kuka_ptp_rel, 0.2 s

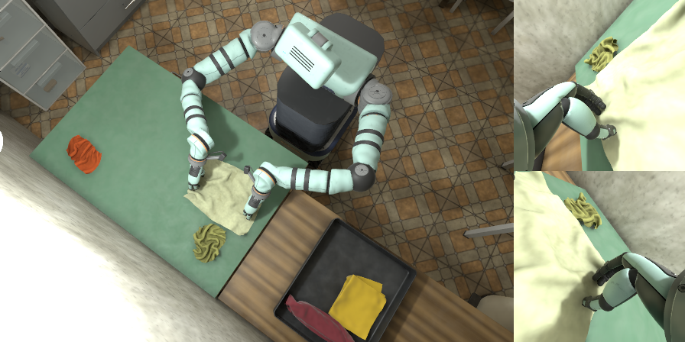R joints 93 50 -45 86 80 -94 69, 730 -141 13, 2 0 -100, 99 15 2, 30, tips 12 12 104, 18 55 106, 4 54 105. L joints 124 50 -91 89 90 -84 106, 703 77 13, 1 0 -100, -99 -13 -1, 30, tips 12 -12 105, 18 -56 105, 3 -54 105. Torso joints 38. Base. Camera 823 202 1245, -20 -15 -97, -57 82 -1

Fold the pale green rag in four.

R: PTP_REL {A1 0.19, A2 -0.27, A3 -0.02, A4 -0.63, A5 -0.10, A6 0.19, A7 -0.39}
R: GRIP(13.4)
R: SET_index({index_x 0.0, index_y -3.5, index_z 0.1})
R: SET_middle({middle_x 0.0, middle_y -2.7, middle_z 0.1})
L: PTP_REL {A1 -0.11, A2 -0.34, A3 0.12, A4 -0.81, A5 0.00, A6 0.18, A7 -0.54}
L: GRIP(13.5)
L: SET_thumb({thumb_x -0.2, thumb_y 1.3, thumb_z 0.2})
L: SET_index({index_x 0.0, index_y 2.3, index_z 0.1})
L: SET_middle({middle_x 0.0, middle_y 2.7, middle_z 0.0})
